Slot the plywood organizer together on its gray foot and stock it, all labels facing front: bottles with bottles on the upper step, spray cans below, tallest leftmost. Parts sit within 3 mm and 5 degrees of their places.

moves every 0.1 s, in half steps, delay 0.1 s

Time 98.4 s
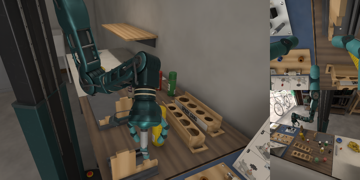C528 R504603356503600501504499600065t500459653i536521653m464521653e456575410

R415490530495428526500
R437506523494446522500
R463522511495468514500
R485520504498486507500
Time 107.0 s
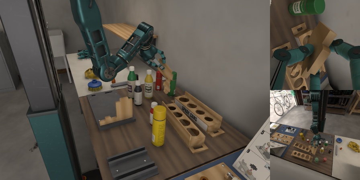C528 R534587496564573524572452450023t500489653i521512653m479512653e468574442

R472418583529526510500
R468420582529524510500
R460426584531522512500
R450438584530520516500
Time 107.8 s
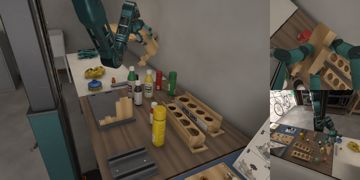C528 R514564530556577530555493417023t500489653i521512653m479512653e471569461

R412572518500510529500
R414578507495508526500
R416580497493506524500
R414578491493506524500
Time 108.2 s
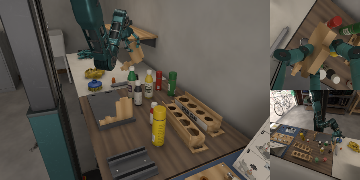C528 R492581535539589525547504412023t500489653i521512653m479512653e461572455

R413576483490506522500
R412574477488506521500
R411570473488506521500
R412568471488504519500
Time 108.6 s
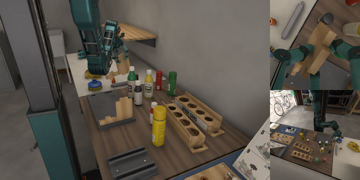C528 R474596531526595517543504410023t500489653i521512653m479512653e457574449

R420568467489504517500
R430566467489504515500
R450556475492502510500
R472544485495502505500
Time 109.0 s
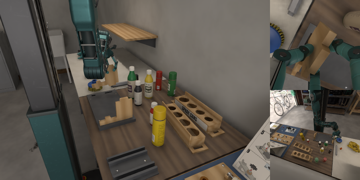C528 R456611524515599507539500408023t500489653i521512653m479512653e454576441

R488526492
R498508498500500502500
hold
hold
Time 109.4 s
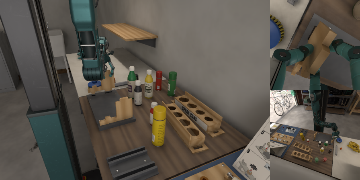C528 R453618522512599505538500408023t500489653i521512653m479512653e453576439

R500506500502498502500
R500514500
R502518498502500502500
R502516500
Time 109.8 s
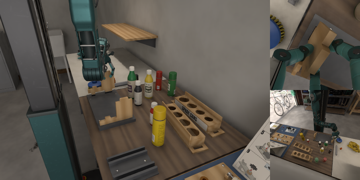C528 R453619522512599506539501408023t500489653i521512653m479512653e454576438

R500514500
R500514500
R500516500
R500516500
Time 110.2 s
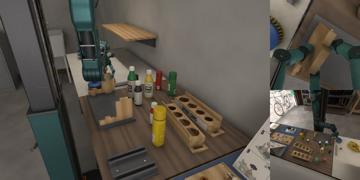C528 R453623522511599506539502408023t500489653i521512653m479512653e454576437

R500510500
hold
hold
R500504500t500508496i499500500m501500500
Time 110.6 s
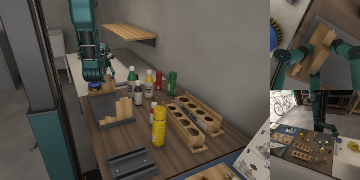C528 R453625522511599507539502408023t500489653i521512653m479512653e454576437

Rt500501500
Rt500499500i501501500m499500500
R500502500t500499500i502501500m498501500
R500500500t500499499i503501500
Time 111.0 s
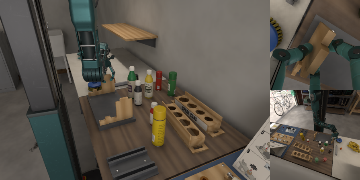C528 R453625522511599507539502408026t500487654i522513653m478513653e454576437

R500494500t500498499i503502500m497502500
R500472500t500488498i507504499m493504499
R502446500t500480498i511506499m489507499
R504418497500502500500t500479499i514508499m486508499
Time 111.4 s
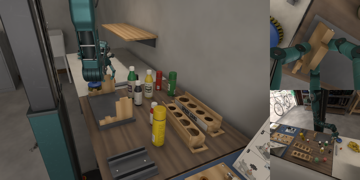C528 R453621522511599507539502408038t500480653i527515653m474515653e454576437

R514402489498508502500t500481500i515509500m485509500
R549420468497530505500t500483500i516509500m485509500
R585448448497552507500t500483500i516509500m484509500
R608470441502560508500t500483500i516509500m484509500
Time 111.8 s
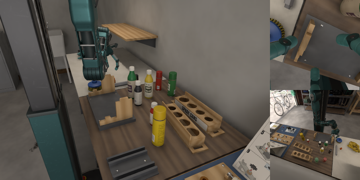C528 R460604518510599505524502403081t500455652i544526652m456525653e454576439

R619482445503558505500t500482500i516509500m484509500
R623488452504552501500t500483500i516509500m484509500
R624490458505546497500t500485500i514508500m486508500
R625494460505542493500t500489500i508505499m492505499
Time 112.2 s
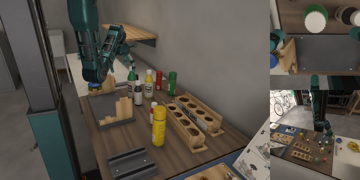C528 R486599506507600505483506402126t500433652i564537653m436537653e455576434

R624498458503540493500t500493500i502501500m498501500
R621504453501536494500t500497500i498499500m502499500
R620510449499534496500t500499500i497498500m503498500
R617520443496534499500t500501500i496498500m503498500
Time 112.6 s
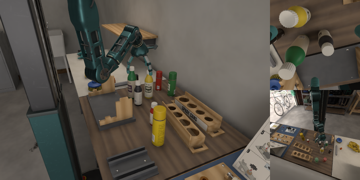C528 R512599497512599504457509410138t500424653i568539653m432539653e459576436

R614530440494534501500
R612538438495534503500
R608544437495534505500
R607544435495534505500
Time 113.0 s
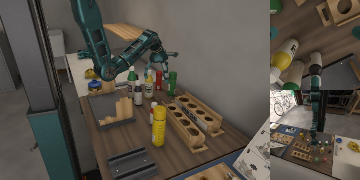C528 R536606484509600498435504424133t500425653i565537653m435538653e467575439

R607544435497534507500
R609542435501534506500
R609538433503534505500
R603536434505534503500
